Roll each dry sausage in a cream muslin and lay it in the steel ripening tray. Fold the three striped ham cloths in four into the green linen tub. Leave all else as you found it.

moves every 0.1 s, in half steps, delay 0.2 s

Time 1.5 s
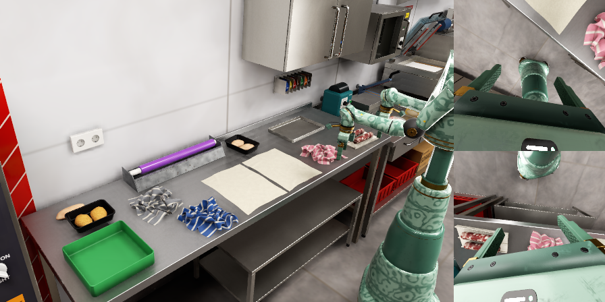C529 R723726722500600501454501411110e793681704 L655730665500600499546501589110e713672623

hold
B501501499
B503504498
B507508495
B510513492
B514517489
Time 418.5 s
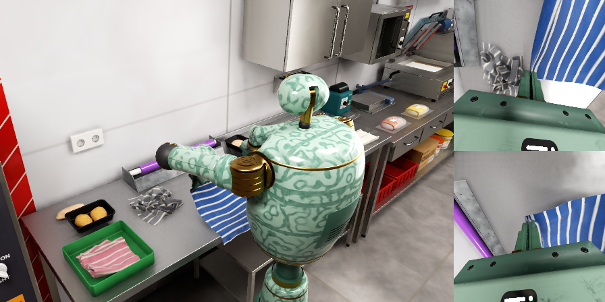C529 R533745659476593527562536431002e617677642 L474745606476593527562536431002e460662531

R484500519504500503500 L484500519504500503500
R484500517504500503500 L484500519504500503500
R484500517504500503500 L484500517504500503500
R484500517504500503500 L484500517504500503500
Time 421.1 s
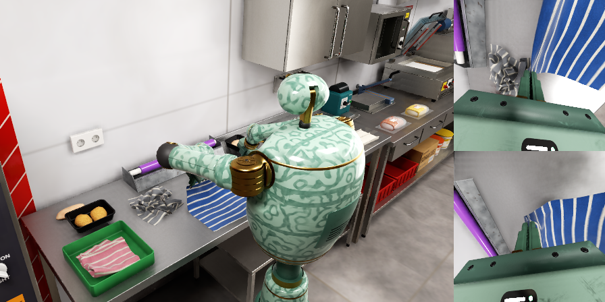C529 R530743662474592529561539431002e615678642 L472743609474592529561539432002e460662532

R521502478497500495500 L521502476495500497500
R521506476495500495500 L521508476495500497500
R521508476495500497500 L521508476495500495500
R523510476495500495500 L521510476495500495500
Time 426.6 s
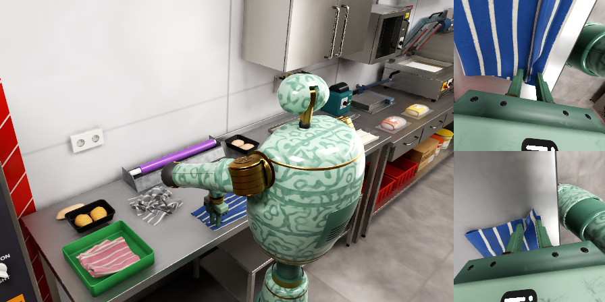C529 R558775632498600503566504425026e624688637 L500775579497600503567504426026e464680529

R503502496
hold
hold
R500496498 L500496500
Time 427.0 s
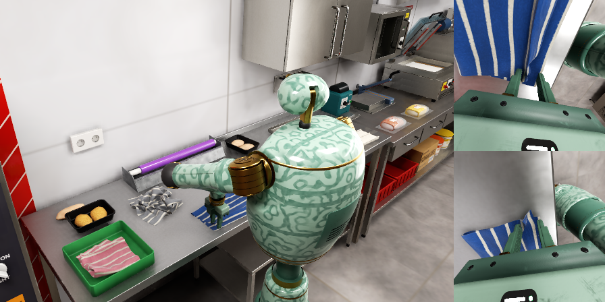C529 R559776631498600503566504425032e624688636 L500776578497600503567504426032e464680529

R500492500500500500503 L500492500500500500503
R500486500 L500486498
R500480500500500500506 L500482498500500500503
R500474500 L500474500
R500468500 L500468500
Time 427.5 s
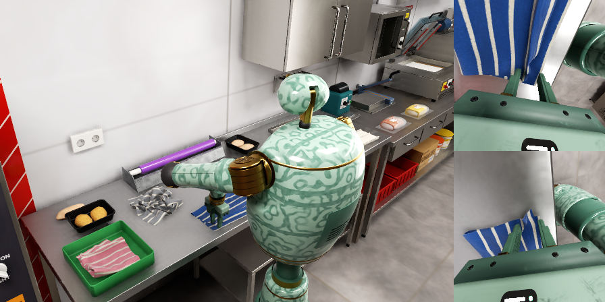C529 R559774631498600503566504425035e625688637 L500774578497600503567504426035e463679529

R500464500 L500462500
R500460498 L500460498
R500462498 L500462500
R502470498500500500503 L500468500498500500503
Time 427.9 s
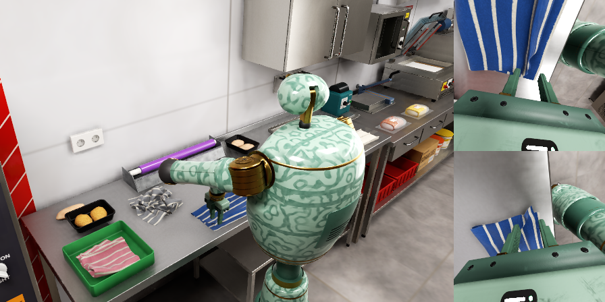C529 R559769631498600503566504425038e626685638 L500769578497600504566504425038e461675529

R500482500 L502482500
hold
hold
hold
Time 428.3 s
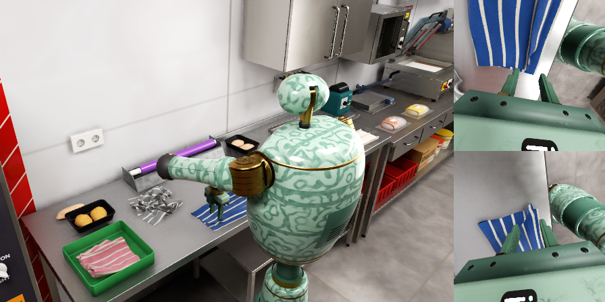C529 R559762631497600503566504425041e627682639 L500762578497600503567504426041e460671529

L500498498
hold
hold
hold
L497506504500500500494
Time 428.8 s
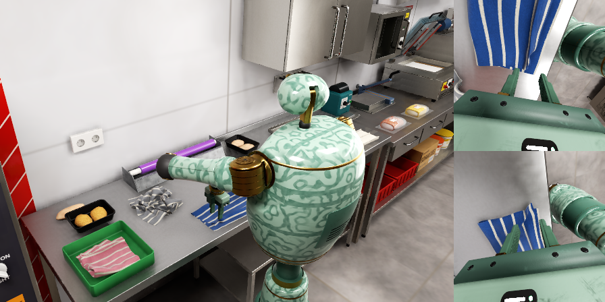C529 R559762631497600503566504425041e627682639 L500762578497600503567504425041e460671529

L495512505500500500488
L494516507
L492518507500498500493
L492520507
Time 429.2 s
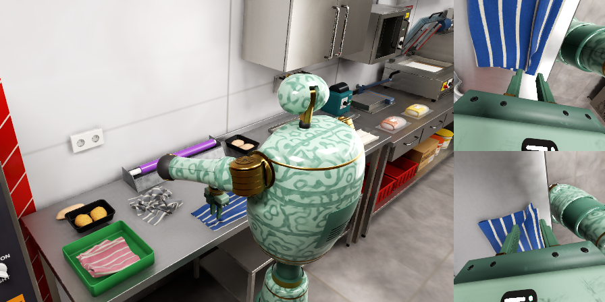C529 R559762631497600503566504425041e627682639 L500764579497600503567504425029e460672529

L495520505498500498492
L495520503
L498522502
L500522502
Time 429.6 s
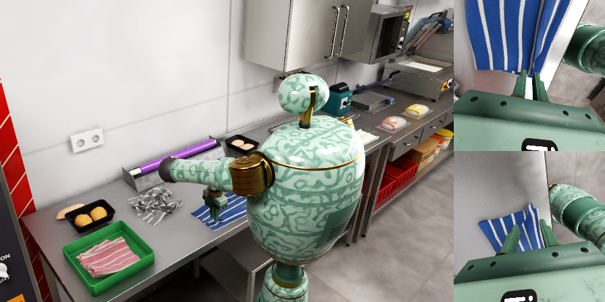C529 R559762631497600503566504425041e627682639 L498768580499600502567502426014e462675529

L500522502
L500522500
L498520498
L498518500
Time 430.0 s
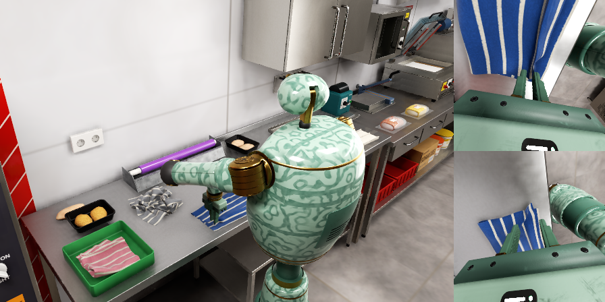C529 R559762631497600503566504425041e627682639 L498773581499600502567502426014e463678530

L500516500
L500510500
hold
hold
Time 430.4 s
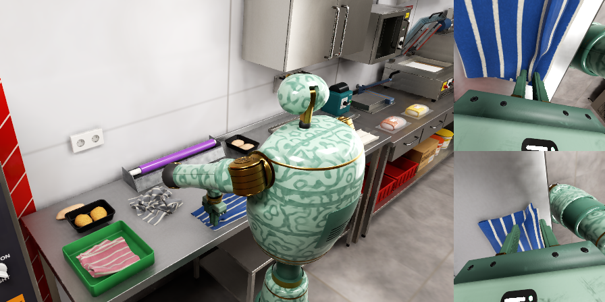C529 R559762631497600503566504425041e627682639 L498776581499600502567502426014e464681530

hold
L500500498
L500502498
hold
L500502500
hold
L500502500
hold
L500502498500500500505
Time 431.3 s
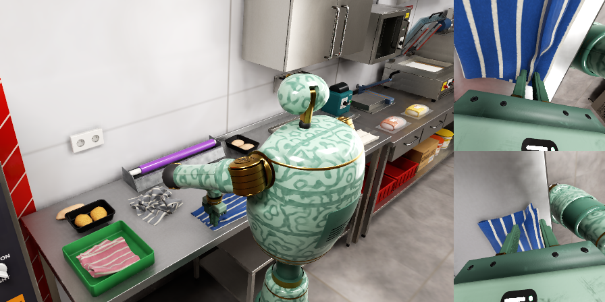C529 R559762631497600503566504425041e627682639 L498777581499600502567502426014e464681530

L503504496
L503502496500500500505
L505500495
L505502495500500500505
L505502495
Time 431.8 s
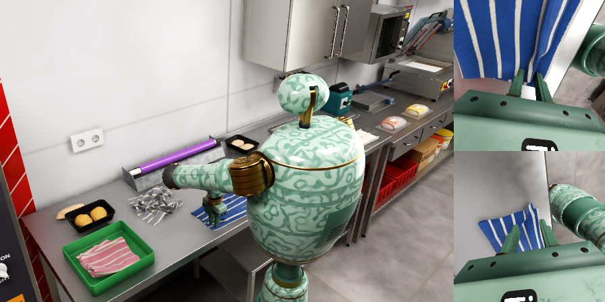C529 R559762631497600503566504425041e627682639 L498777580499600502567502426023e465681530

L503502495500500500505
L504504493
L506504493500500500505
L506502493
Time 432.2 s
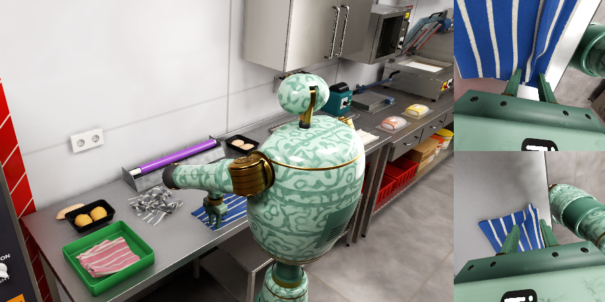C529 R559762631497600503566504425041e627682639 L499777579499600502567502426033e464682529

hold
L503504496
hold
hold
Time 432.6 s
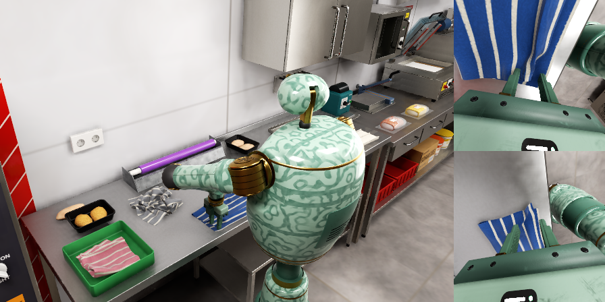C529 R559762631497600503566504425041e627682639 L500777579498600502567503426038e464682529

L500502498
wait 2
L500498498
L500494498
L500486498
L500476500
L500466500
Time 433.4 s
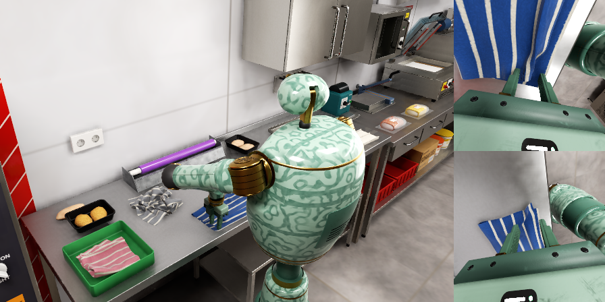C529 R559762631497600503566504425041e627682639 L500777578498600502567502426038e464681529

L502460500
L502458500
L500458500
L500464500
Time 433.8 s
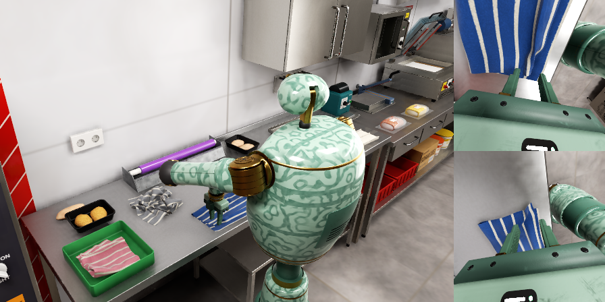C529 R559762631497600503566504425041e627682639 L500771578498600502567503426038e462677529

L500474498
L500484498
hold
hold
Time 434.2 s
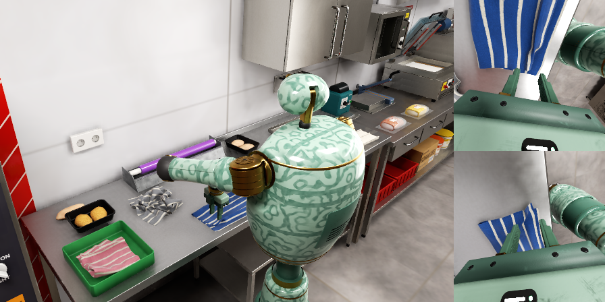C529 R559762631497600503566504425041e627682639 L500763578498600502567503426038e460672528

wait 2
B500501500
B502509500
L500500500 B505523501
R496498497 B508538502
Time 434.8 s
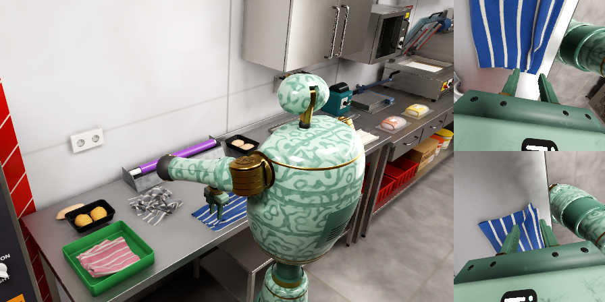C529 R559762631497600503566504425041e627682639 L500763578498600502567502426038e460672528

B510546503
B510546503
B509539502
B505524501
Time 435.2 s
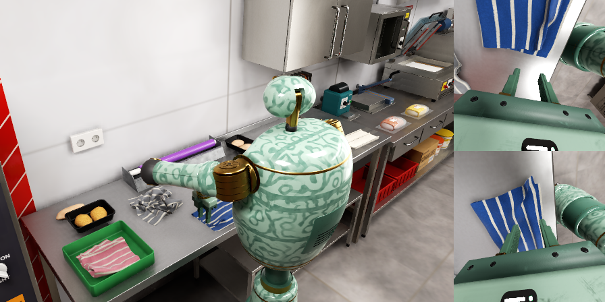C529 R547762624497600503567504426041e615682633 L488763571498600502567503426038e448672521

hold
hold
hold
hold
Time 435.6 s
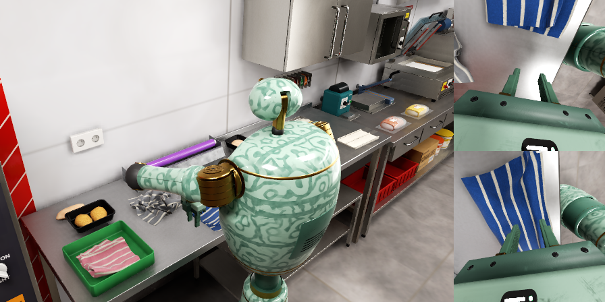C529 R536762618498600503567504426041e604682627 L477763565499600502568502426038e438672515

hold
hold
hold
hold
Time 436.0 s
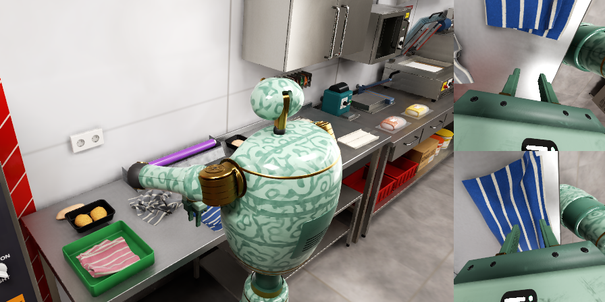C529 R537762619498600503567504426041e605682627 L478763565499600502568502426038e438672515

R494498501500494500500 L504496501500494500500
R483494503500486500500 L505494503500486500500
R477492503500480500500 L509492504500482500500
R478494506498480498500 L511492506498480500500
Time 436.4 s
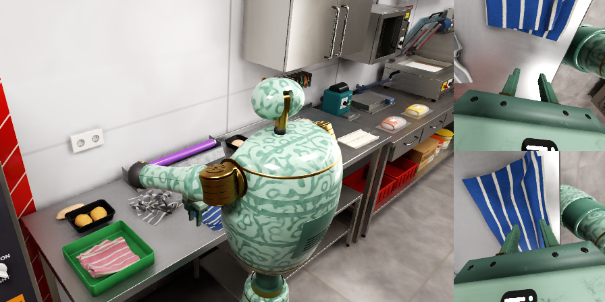C529 R536762619497600503569504428041e604682627 L478762566498600502570502428038e438672515

R477494503498480498500 L513492507498478500500
R475494503500478500500 L513492507500476498500
R473494501500474500500 L513492507500476498500
R471494500498474498500 L513492507500476500500
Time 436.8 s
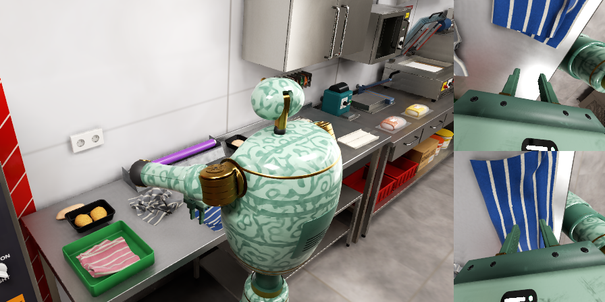C529 R532761620498600502578503437041e600682628 L480761567498600501578502438038e440671517

R469494502498474498500 L515492507498474500500
R467494501500474500500 L515494507498472500500
R468496497500472500500 L515496507498472498500
R466496495498470500500 L515496507500472500500
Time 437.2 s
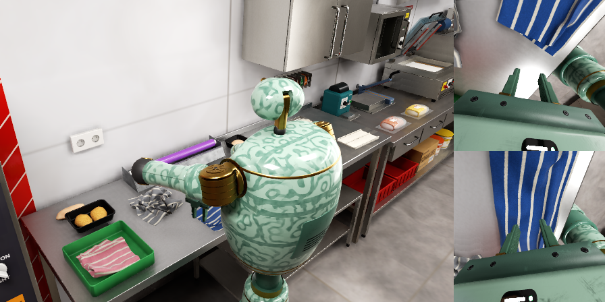C529 R525759620499600501589501455041e594682628 L483759569499600500589501455038e441670520

R466498495498470498500 L515496507500472500500
R465498493500470498500 L517498508500470500500
R465500493500470500500 L517500508500470498500
R463500492500470500500 L515500507500470500500
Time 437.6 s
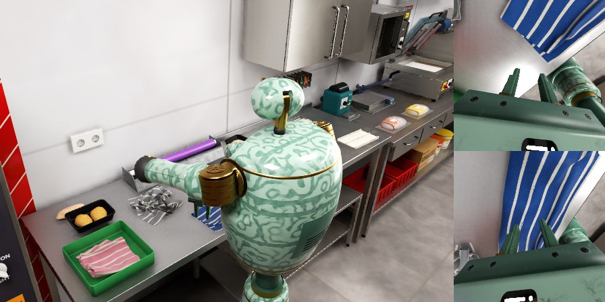C529 R519759620500600500596500472041e587683628 L486759570499600500596501472038e443670522

R461500490500470500500 L515500507500472500500
R458500487500470500500 L517502508500472500500
R456502487500468502500 L515504507500470500500
R456502487500468502500 L515504507502470500500
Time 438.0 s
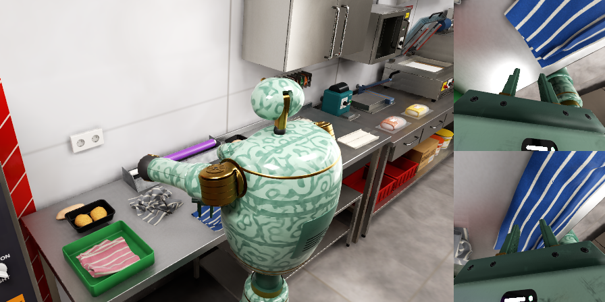C529 R510759618501600499600499497041e579684626 L490759572500600500600500496038e445670525

R458504485500470500500 L515504507502470500500
R458504485500470500500 L515504507500472500500
R457504483500470500500 L515504507500472500500
R459504481500472500500 L514504509500472500500
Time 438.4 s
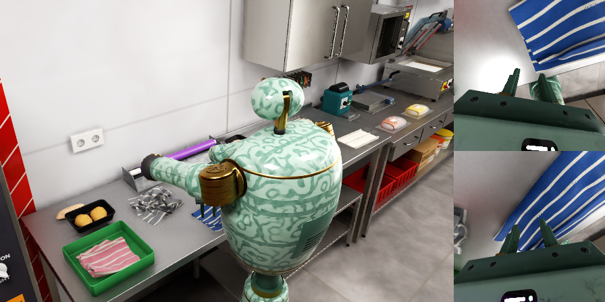C529 R501760615501600499598499519041e570685623 L493760574499600501598501518038e447671527

R463506480500472502500 L512506509502472500500
R466506479500472502500 L514506509502474500500
R468506477500474500500 L512506509500476500500
R470506477500476500500 L512508509500476500500
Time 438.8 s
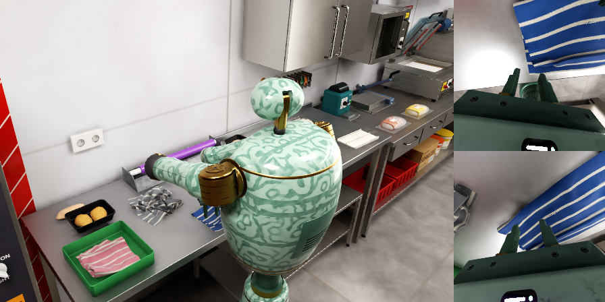C529 R492761611501600499592500539041e562687619 L495761576499600501593500537038e450672529

R474510476500476500500 L512510509502476500500
R476514477500478502500 L512512511502476500500
R479516475500482502500 L512516511502478500500
R480518477500484500500 L510520510502480500500
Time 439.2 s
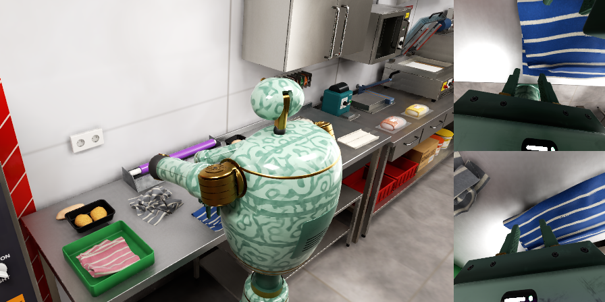C529 R486763607502600499583499555041e555688614 L498763578499600501585500553038e453673532

R482520478500484500500 L508520510502482502500
R484518478500486500500 L509518508502484502500
R491510486500492502500 L507510504502490500500
hold
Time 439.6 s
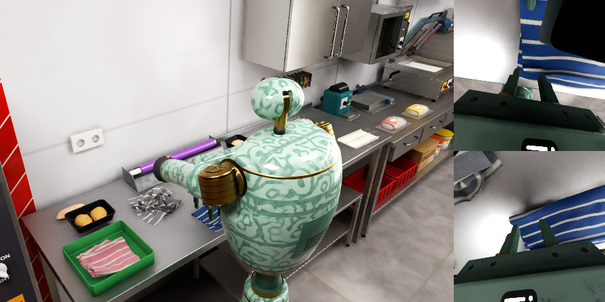C529 R482767602502600498576500565041e550691609 L500767580498600502577501564038e456676533

L500500500
L500500500500500500500
hold
R500500500
R500506500500498498500 L500504500500500498500
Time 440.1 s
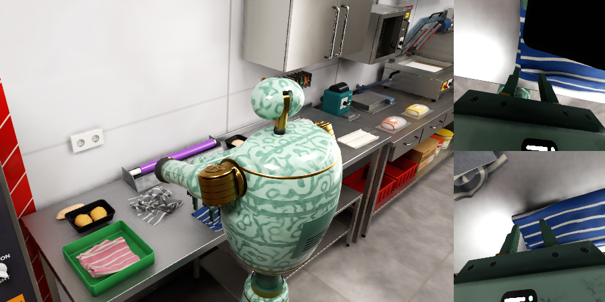C529 R481768601501600498575500566041e549691608 L500768580498600502574500567038e457677534

R500512498 L498512500501500496500
R500516498 L498518500503500496500
R500518500502500500500 L498518498503500496500
R500520500502500498500 L498518498503500495500
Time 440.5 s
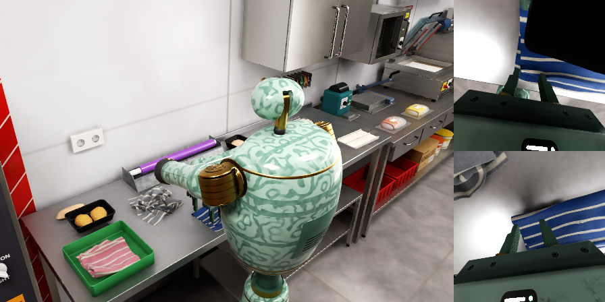C529 R481770601502600498574500567041e548692607 L500769580499600503574499567038e457678533

R500520500502500498500 L498518500503500495500
R500516498 L498518500503500496500
R500512500 L498514500503500496500
R500508500502500500497
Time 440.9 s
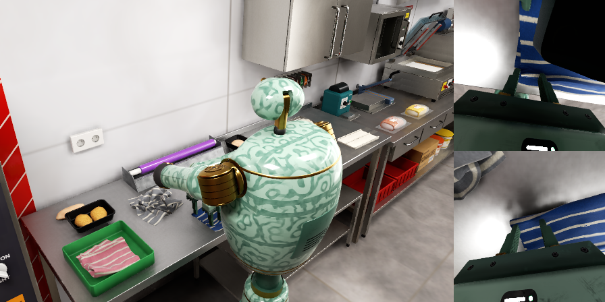C529 R481774601503600500574498567041e547694604 L500774580503600505574495567038e456682531

L500502498
hold
hold
L500500500
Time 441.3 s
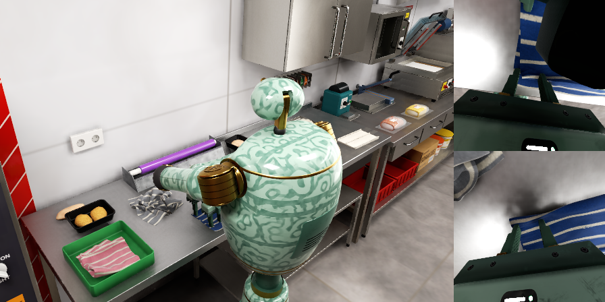C529 R481776601503600500574498567038e547695603 L500775580504600506574493567038e456683530

hold
R500498500500500500503
hold
R500500500500500500497
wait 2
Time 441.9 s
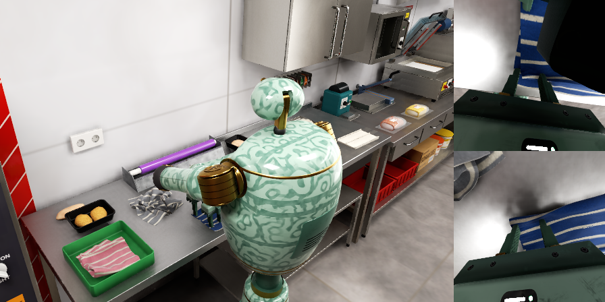C529 R481776601503600500574498567041e547694603 L500776580504600506574493567038e456683530

R502502498 L500502500
R502504498 L500504500
R500506500 L502506500
R500506500 L502506500
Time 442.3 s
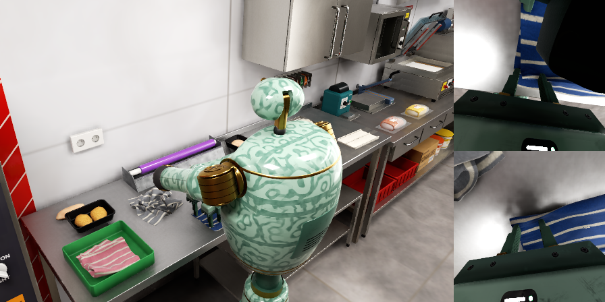C529 R481776601503600500574498567038e547695603 L500776580504600506574493567038e456683530

R500508498500500500503 L500506500
L500506500
R502506498500500500497 L500508500
hold
